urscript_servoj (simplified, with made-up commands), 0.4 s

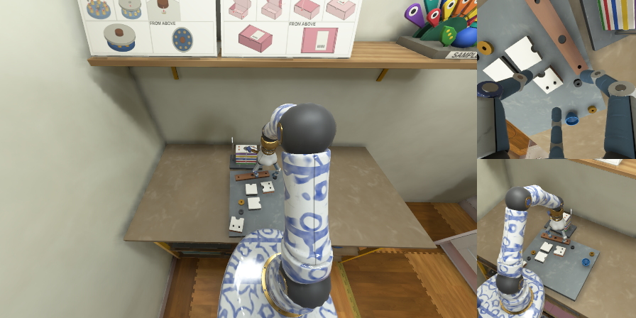R joints -14 28 -12 109 6 43 55, 502 28 137, 2 -2 -100, 55 -83 3, 80, tips 0 -48 147, 42 24 146, -41 24 146. Torso joints 575. Base. Camera 18 152 776, 66 1 -75, 1 -100 0
servoj([-0.2381, 0.4853, -0.2016, 1.9001, 0.1076, 0.7444, 0.9659])
rq_move(111)
set_thumb([0.000, -0.048, 0.147])
set_index([0.042, 0.024, 0.146])
set_middle([-0.041, 0.024, 0.146])
set_torso([0.575])
set_base([0.000, 0.000, 0.0000])

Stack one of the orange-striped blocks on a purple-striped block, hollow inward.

servoj([-0.1814, 0.5384, -0.1710, 2.0485, 0.0883, 0.5552, 0.8209])
rq_move(110)
set_thumb([0.000, -0.049, 0.147])
set_middle([-0.042, 0.024, 0.146])
set_base([0.000, 0.000, -0.0001])
